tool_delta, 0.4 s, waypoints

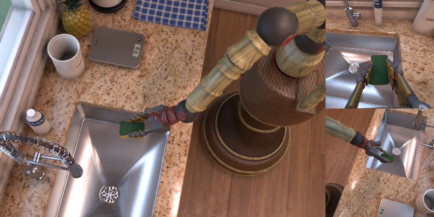R -40 1473 480, -68 74 2, 2 0 100, 45. Camera 2450, 5 93 36, 100 -5 0

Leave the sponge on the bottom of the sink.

R498471593507501494498
